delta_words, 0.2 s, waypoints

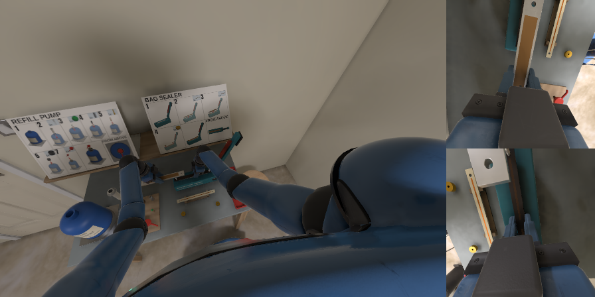R -175 875 451, -32 94 -10, -29 1 96, 19. L -358 808 386, 33 94 10, 28 0 -96, 29. Base. Camera 968, 0 80 60, 100 0 0

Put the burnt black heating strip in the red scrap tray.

R up 15 tipaway 0 close 9 L right 0 ccw 1 close 9 B500500500
